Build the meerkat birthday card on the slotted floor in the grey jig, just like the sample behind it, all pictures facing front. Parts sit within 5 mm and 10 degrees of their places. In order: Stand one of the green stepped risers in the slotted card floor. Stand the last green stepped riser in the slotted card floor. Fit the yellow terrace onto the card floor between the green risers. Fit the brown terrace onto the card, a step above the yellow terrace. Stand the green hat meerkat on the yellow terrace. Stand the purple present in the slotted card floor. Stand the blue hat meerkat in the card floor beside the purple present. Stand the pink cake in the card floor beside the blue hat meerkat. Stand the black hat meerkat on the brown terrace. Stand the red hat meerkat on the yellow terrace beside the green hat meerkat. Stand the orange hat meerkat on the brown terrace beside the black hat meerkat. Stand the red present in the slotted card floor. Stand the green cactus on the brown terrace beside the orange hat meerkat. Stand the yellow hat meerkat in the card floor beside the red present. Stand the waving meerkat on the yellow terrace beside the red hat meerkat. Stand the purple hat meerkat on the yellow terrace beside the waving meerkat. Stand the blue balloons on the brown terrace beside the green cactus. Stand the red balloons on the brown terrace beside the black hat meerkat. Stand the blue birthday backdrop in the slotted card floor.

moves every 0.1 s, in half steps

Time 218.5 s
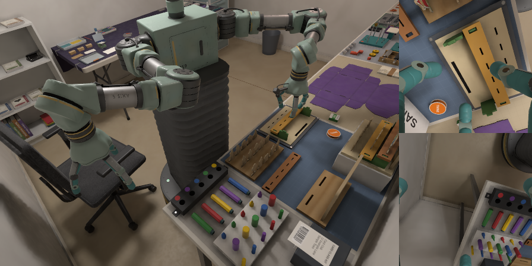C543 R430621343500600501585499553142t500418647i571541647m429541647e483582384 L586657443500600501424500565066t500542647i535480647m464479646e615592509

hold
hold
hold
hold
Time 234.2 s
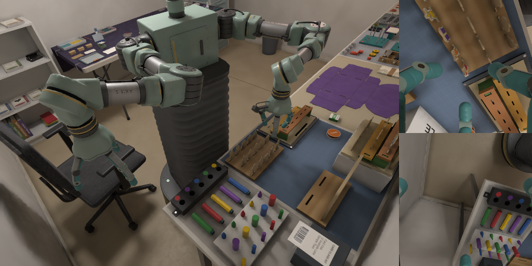C543 R432619345500600500585500553142t500418647i571541647m429541647e485582385 L563657417500600500430500571063t500539647i534480647m466480647e604593474

hold
L499498504
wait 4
B495507500
B487519500
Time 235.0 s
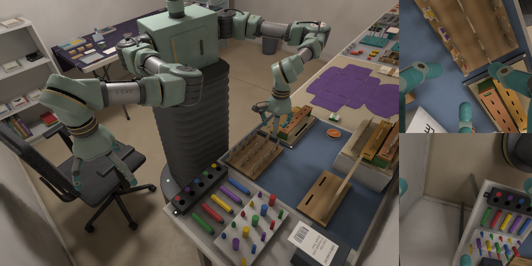C543 R432619345500600500585500553142t500418647i571541647m429541647e485582386 L563657417500600501430499571063t500539647i534480647m466480647e605593475

B478532499
B474538500
B476536500
B483526500
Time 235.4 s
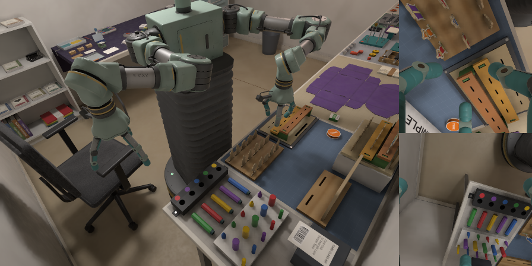C543 R440618363500600499585500553142t500418647i571541647m429541647e493581402 L570656435499600500430500571063t500539647i534480647m466480647e612593491

hold
hold
hold
hold
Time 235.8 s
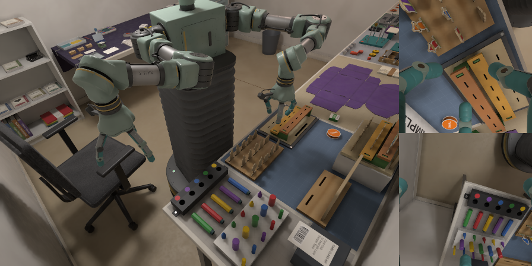C543 R440620363500600501585500553142t500418647i571541647m429541647e492582404 L570657435500600501430499571063t500539647i534480647m466480647e612593491

hold
hold
L506496513
hold
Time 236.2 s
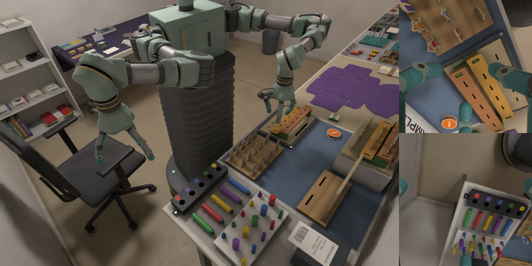C543 R441618365500600500585500553142t500418647i571541647m429541647e494581405 L571656437499600500430500571063t500539647i534480647m466480647e613593493

hold
hold
hold
hold
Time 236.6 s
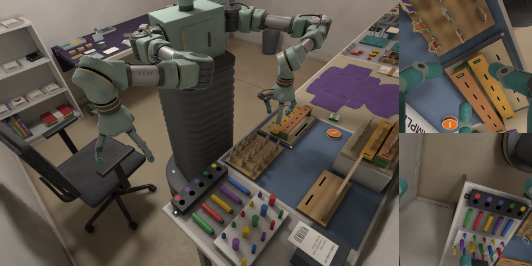C543 R440619364500600500585500553142t500418647i571541647m429541647e493582404 L571657436500600500430499571063t500539647i534480647m466480647e613593493

hold
L496478501t500495500i496503500m504503500
L491460494t500488500i490506500m510506500
L477446480t500488500i490506500m510506500
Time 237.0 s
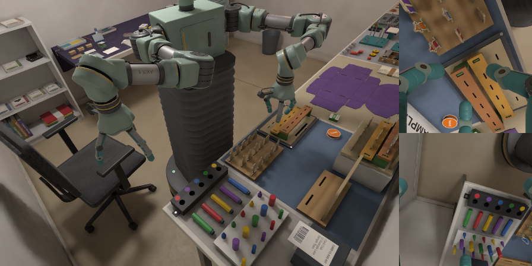C543 R440619365500600500585500553142t500418647i571541647m429541647e493582404 L571654436500600500430500571053t500534647i530482647m470482647e613592492

L461450467502500502500t500488500i489506500m510506500
L440464447t500488500i489506500m510506500
L423482430502500502500t500498499i497502499m502501499
L409500417t500494498i493505497m508504497
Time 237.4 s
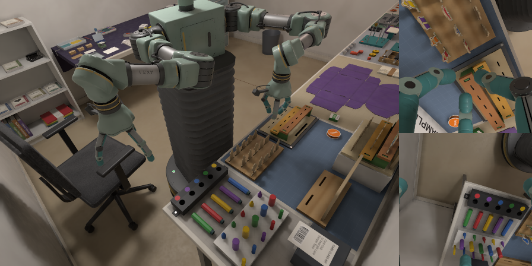C543 R440619365500600500585500553142t500418647i571541647m429541647e493582404 L563648428498600501430498571027t500520647i518489647m480489647e607588483

L401516412502500500500t500499500i499501500m502501500
Re500504500 L401530412502500502500t500495499i495503499m505503499e407530401
L403540414502500502500t500493498i492505497m508505497e402536408
L408552419t500501500i501500500m499500500e400546418
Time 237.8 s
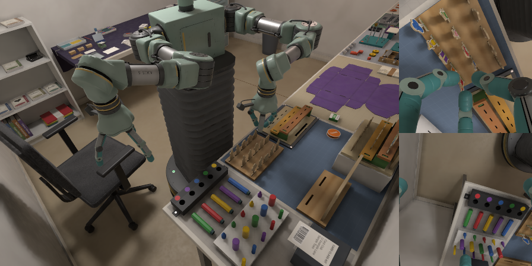C543 R440619364500600500585500553142t500418647i571541647m429541647e493582404 L547652413498600503430496571015t500516645i513492645m486492645e592591467

L415562427500502502500t500499499i497501499m502501499e401550428
L433578442t500503502i503498503m498499503
L450588459500500502500t500499500i498501500m502501500
L471594477t500495498i493504497m507504497
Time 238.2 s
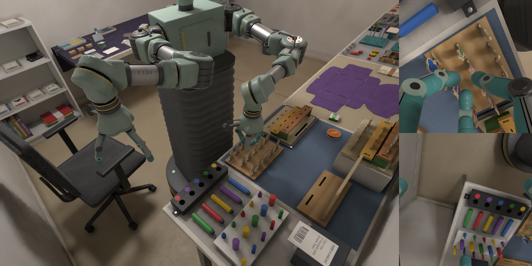C543 R440619364500600500585500553142t500418647i571541647m429541647e493581404 L534664402497600504430495571016t500517646i514492646m486492646e578599457

L486590489t500501501i502499501m499499501
L496574499
L500552502
L501528504
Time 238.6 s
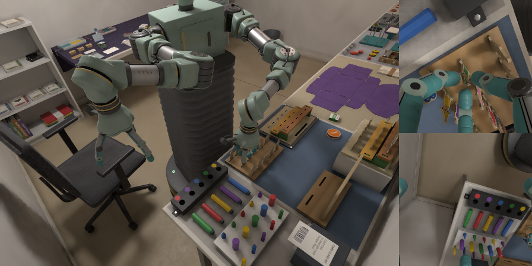C543 R440619364500600500585500553142t500418647i571541647m429541647e493581404 L532678401496600504430495571017t500517647i514492646m486492646e574608456

hold
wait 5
L501496504
hold
hold
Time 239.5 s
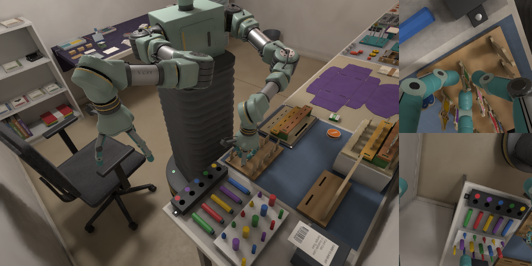C543 R440619364500600500585500553142t500418647i571541647m429541647e493581404 L532679401496600503430495571019t500517647i515491647m485491647e574609456

hold
L502498502t500495500i495503500m504503500
hold
Lt500495500i495503500m505503500
L502498502t500495500i495503500m505503500
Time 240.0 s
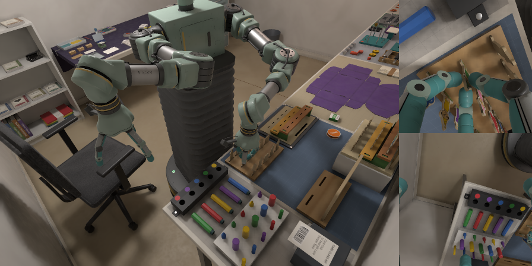C543 R440619364500600500585500553142t500418647i571541647m429541647e493581404 L533680401496600503430495571009t500513647i511494647m489494647e574609456

Lt500495500i495503500m505503500
Lt500500499i497502500m501500500
Lt500494496i493505495m507505495
L500496502t500488493i487509490m513509490
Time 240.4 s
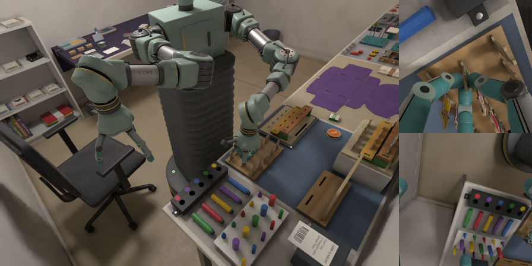C543 R440619364500600500585500553142t500418647i571541647m429541647e493581404 L533680401496600503430495571003t500511646i507495647m492495647e574609456

L500484502t500484491i483511487m517511487
L499466504i485510489m515510489
L503432507
L509402510e518446499
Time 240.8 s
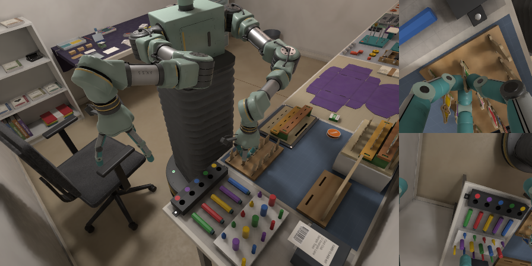C543 R440619364500600500585500553142t500418647i571541647m429541647e493581404 L533675401496600503430495571000t500510646i506496645m494496645e575606456

L517380519m514511490
L527376531502500500500
L543386548
L559408561
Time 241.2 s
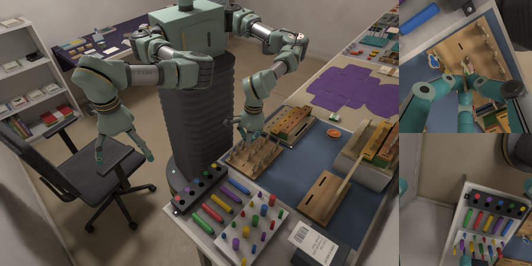C543 R440619364500600500585500553142t500418647i571541647m429541647e493581404 L536656404497600503430495571000t500510646i506496645m494496645e581594458

L574436580i486511489m513511490
L588462592e594482579
L596484602e596500590
L600500604
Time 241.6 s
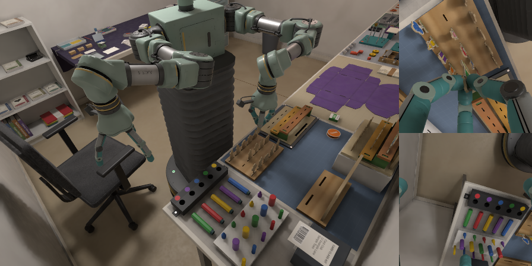C543 R440619364500600500585500553142t500418647i571541647m429541647e493581404 L550648418496600503430495571000t500510646i506496645m494496645e597589470

L601508607
L601510607
L601510607
L599510606i487512489m513512490
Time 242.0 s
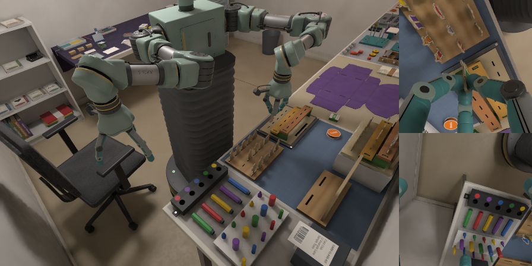C543 R440619364500600500585500553142t500418647i571541647m429541647e493581404 L567650435496600504430495571000t500510646i506496645m494496645e611590489

L599510606
L599510606
L599512606
L600514604m512512490
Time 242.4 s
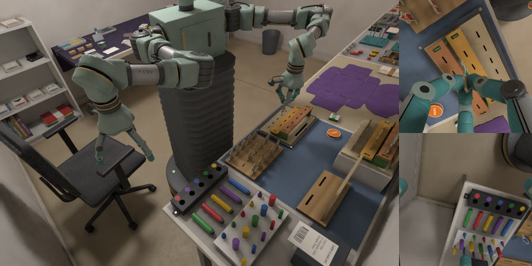C543 R440619365500600500585500553142t500418647i571541647m429541647e493581404 L584652452496600504430495571000t500510646i506496645m494496645e620589511

L596524602
L591538597
L575554582
L558568565
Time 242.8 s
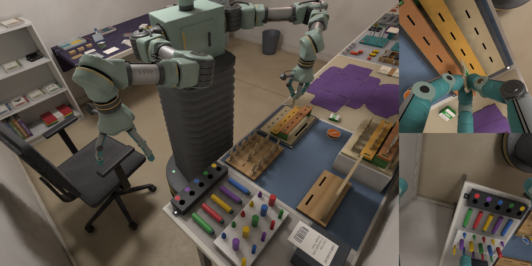C543 R440619365500600500585500553142t500418647i571541647m429541647e493581404 L600658468496600504430494571000t500510646i506496645m494496645e624591532

L534572538
L517568521i488512490m511513491
L505546509
hold
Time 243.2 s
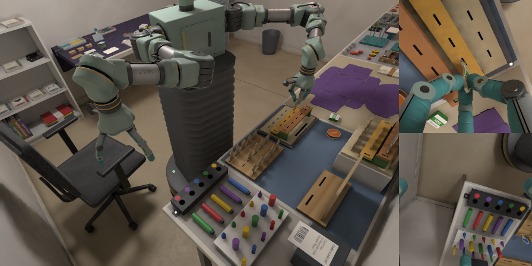C543 R441619365500600500585500553142t500418647i571541647m429541647e493582404 L604669473496600504430494571000t500510646i506497645m494497645e623595537

hold
hold
hold
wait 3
L496496497
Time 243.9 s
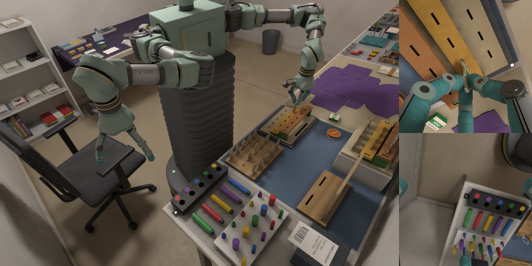C543 R440619365500600500585500553142t500418647i571541647m429541647e493582404 L604670473496600504430494571000t500510646i506497645m494497645e623596538

L494496497t500484491i489513490m510513491
hold
hold
L498498500
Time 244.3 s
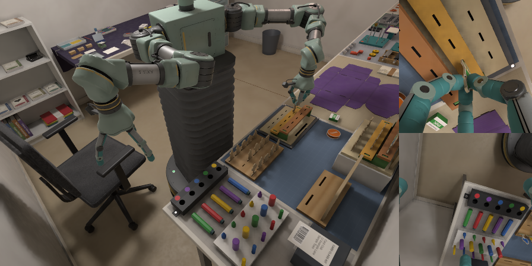C543 R440619365500600500585500553142t500418647i571541647m429541647e493582404 L604670472496600504430494571000t500510646i506497645m494497645e623596537

hold
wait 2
L498502500498500502500
hold
L498504500i490513491m509513492
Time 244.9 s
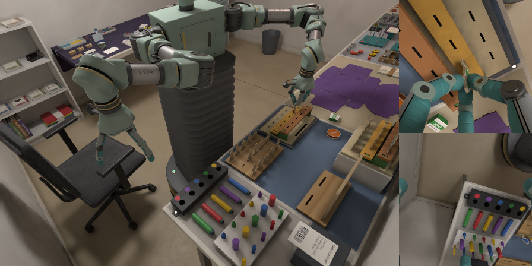C543 R440619365500600500585500553142t500418647i571541647m429541647e493582404 L604671472495600503430495571000t500510646i506497645m494497645e623596537

hold
L498502502
L498502502
L498504502
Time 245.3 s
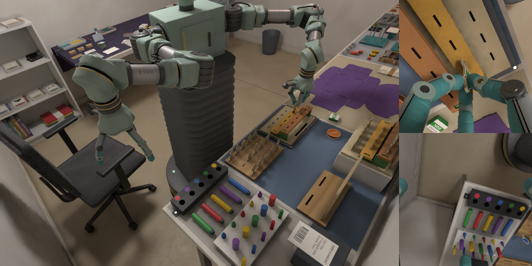C543 R440619365500600500585500553142t500418647i571541647m429541647e493582404 L604672472495600503430495571000t500510646i506497645m494497645e623597537

L498506502
L498508502
L498510502
L500510502
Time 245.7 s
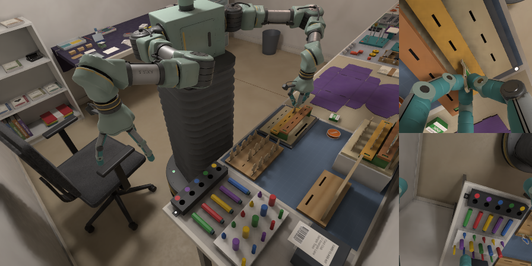C543 R440619365500600500585500553142t500418647i571541647m429541647e493582404 L604673472495600503430495571000t500510646i506497645m494497645e623597537

L500508502
hold
L498500502
Lt500483490i491513491m508513492
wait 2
Lt500490495i495507496m505506496
Lt500499500i499501500m500501500
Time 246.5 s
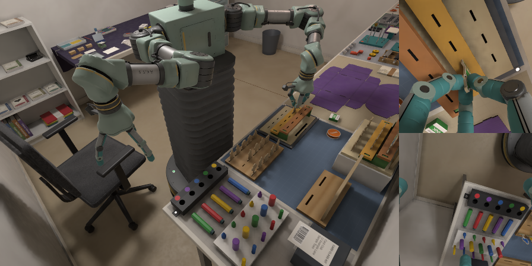C543 R440619365500600500585500553142t500418647i571541647m429541647e493582404 L604674472495600503430495571000t500510646i506497645m494497645e623598537

Lt500501500i501499500m499499500
Lt500502500i502499500m498499500
Lt500503499i503499499m497499499
Lt500505499i507497500m494497500
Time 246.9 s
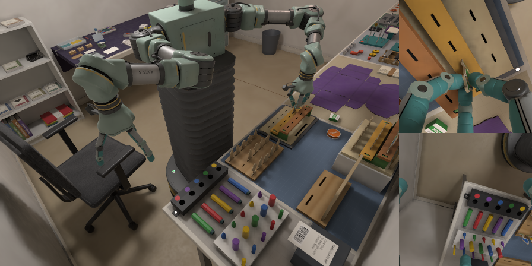C543 R440619365500600500585500553142t500418647i571541647m429541647e493582404 L604674472495600503430494571005t500513646i508495646m492495645e623598537

Lt500505500i507496501m493497501
Lt500502500
Lt500500501m497498501
L498496500
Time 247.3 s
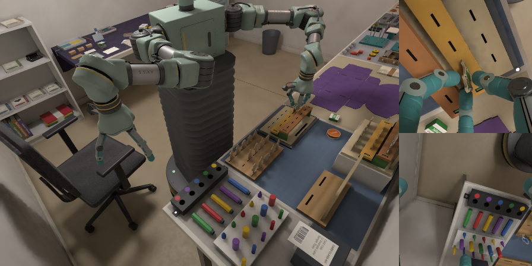C543 R440619365500600500585500553142t500418647i571541647m429541647e493582404 L604675472495600503430495571018t500517646i514492646m485492646e623598537

hold
L498494500
L498486500
L498472500
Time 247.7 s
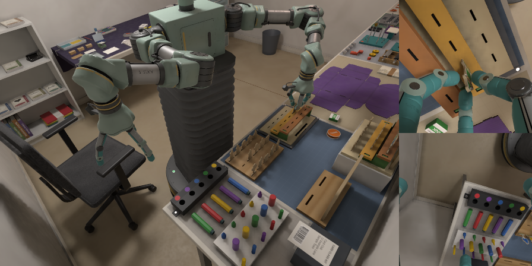C543 R440619365500600500585500553142t500418647i571541647m429541647e493582404 L604674472495600503430495571018t500517647i515492646m485491646e623598537

L496450499
L494426497
L488412488
L476416474
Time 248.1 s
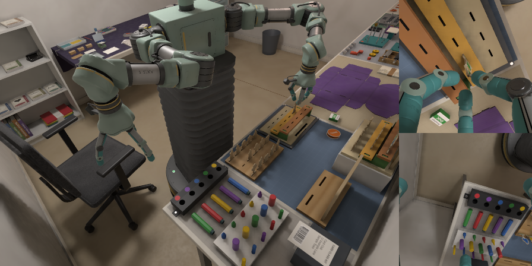C543 R440619365500600500585500553142t500418647i571541647m429541647e493582404 L604664472495600503430495571018t500517647i515492646m485491646e624594537

L462430449
L442452421
L428472400
L418492388
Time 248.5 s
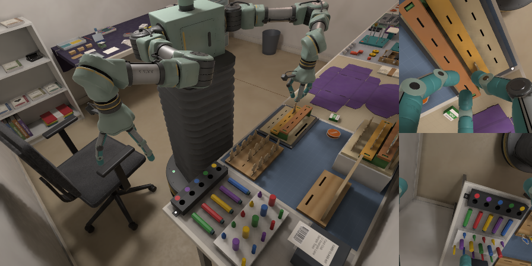C543 R440619365500600500585500553142t500418647i571541647m429541647e493582404 L596655461495600503430495571018t500517647i515492646m485491646e623590525

L415504382e468518355
L413512382e458524355
L413514382e449526359
L412514384
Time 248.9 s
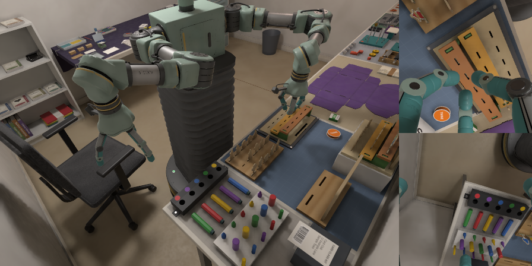C543 R440619364500600500585500553142t500418647i571541647m429541647e493582404 L583657441496600504430494571018t500517647i515492646m485491646e617593502

L413516382
L415518382
L414524384
L418534387500500498500
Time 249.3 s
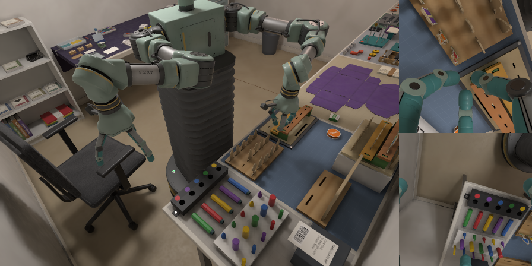C543 R440619364500600500585500553142t500418647i571541647m429541647e493581404 L568660421495600504430494571018t500517647i515492646m485491646e605595481

L424546398
L438562414
L454574439
L474586465e447564467
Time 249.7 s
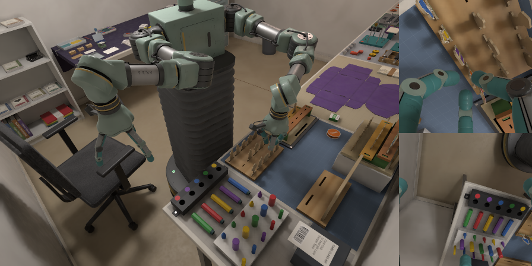C543 R440619364500600500585500553142t500418647i571541647m429541647e493581404 L557670405496600505430494571018t500517647i515491646m485491646e590601466

L487582483e464564486
L496568497
L500546502
hold
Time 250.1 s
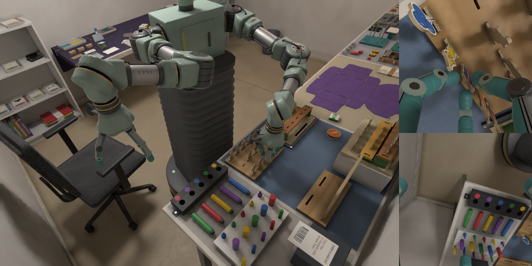C543 R440619364500600500585500553142t500418647i571541647m429541647e493581404 L555682403496600504430494571018t500517647i515491646m485491646e586609464

hold
L500500502
hold
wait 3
L501496504
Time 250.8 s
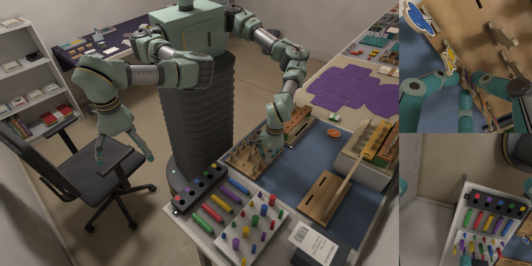C543 R440619364500600500585500553142t500418647i571541647m429541647e493581404 L555684403496600504430495571018t500517647i515491646m485491646e586610464

L501496506
hold
hold
L501498504
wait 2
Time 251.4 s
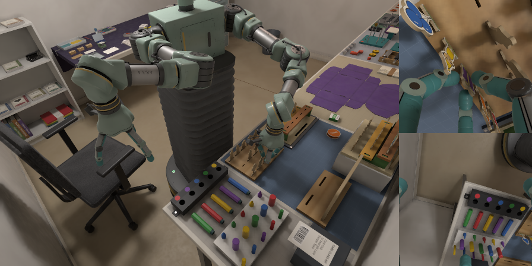C543 R440619364500600500585500553142t500418647i571541647m429541647e493581404 L556683403496600504430495571018t500517647i515491646m485491646e586610465

Lt500494500i496502500m504502500
hold
Lt500494500i496502500m504502500
Lt500494500i496503500m504502500
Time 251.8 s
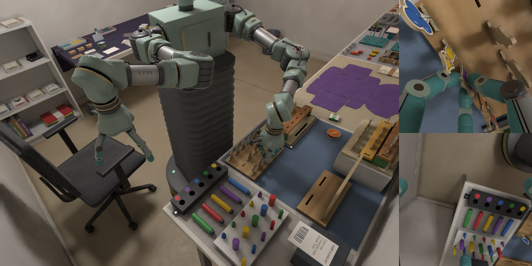C543 R440619364500600500585500553142t500418647i571541647m429541647e493581404 L556683403496600504430495571009t500511647i511493647m489493647e586610465

Lt500494500i496503500m504502500
Lt500500499i500501500m504503500
Lm505504499
L500496502m505504499
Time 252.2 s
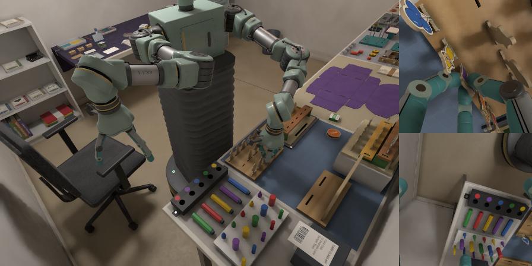C543 R440619364500600500585500553142t500418647i571541647m429541647e493581404 L556683403496600504430495571006t500511647i511494647m493495647e586610465

L500484502t500494498i495503498m503503498
L499466504t500487495i487507493m508506494
L501438506t500483491i482511488m515509489
L504414513t500483490i484512488m516511487
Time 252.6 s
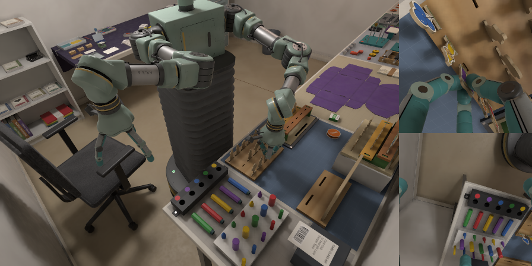C543 R440619364500600500585500553142t500418647i571541647m429541647e493581404 L556678404496600504430495571000t500508647i506495645m495495646e587608465

L510402524m516512488
L518406538t500485491m515512488
L527426553
L535450569
